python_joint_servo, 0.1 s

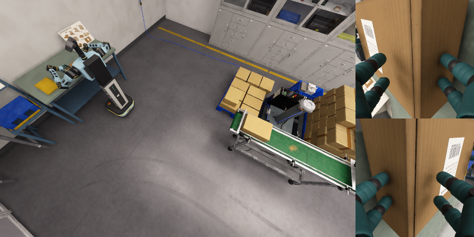R joints 58 56 -64 97 113 -61 -60, 497 -122 901, 5 75 -66, 4 66 75, 59, tips 18 -40 132, 19 35 131, -19 35 131, -19 -41 131. L joints 39 37 -29 87 94 -88 -65, 509 131 901, -4 -75 -66, 3 65 -76, 67, tips 18 39 132, 19 -44 131, -19 -44 131, -19 41 132. Torso joints 647. Base. Camera -1571 559 2295, 18 -38 -91, -86 -51 4
right.servo_j([1.005, 0.980, -1.112, 1.701, 1.975, -1.065, -1.046])
right.gripper.move(0.059)
right.move_thumb(0.018, -0.040, 0.132)
right.move_index(0.019, 0.035, 0.131)
right.move_middle(-0.019, 0.035, 0.131)
right.move_ring(-0.019, -0.041, 0.131)
left.servo_j([0.684, 0.639, -0.502, 1.523, 1.636, -1.537, -1.128])
left.gripper.move(0.067)
left.move_thumb(0.018, 0.039, 0.132)
left.move_index(0.019, -0.044, 0.131)
left.move_middle(-0.019, -0.044, 0.131)
left.move_ring(-0.019, 0.041, 0.132)
torso.move(0.647)
base.move(0.000, 0.000, 0.000)

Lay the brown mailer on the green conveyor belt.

right.servo_j([1.038, 1.014, -1.078, 1.780, 1.996, -1.081, -0.970])
right.gripper.move(0.044)
right.move_thumb(0.019, -0.028, 0.131)
right.move_middle(-0.019, 0.034, 0.131)
right.move_ring(-0.019, -0.031, 0.131)
left.servo_j([0.699, 0.660, -0.470, 1.608, 1.677, -1.559, -1.041])
left.gripper.move(0.052)
left.move_thumb(0.018, 0.029, 0.131)
left.move_ring(-0.019, 0.035, 0.132)
